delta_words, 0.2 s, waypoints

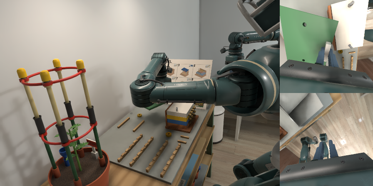R 499 372 1059, -1 100 -1, 79 1 61, 18. L 68 408 901, -2 100 1, 58 1 -81, 13. Base. Camera 566, -4 37 93, 99 11 0

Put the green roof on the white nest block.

R right 0 tipaway 0 L right 48 up 11 away 8 ccw 16 close 13 B500500500
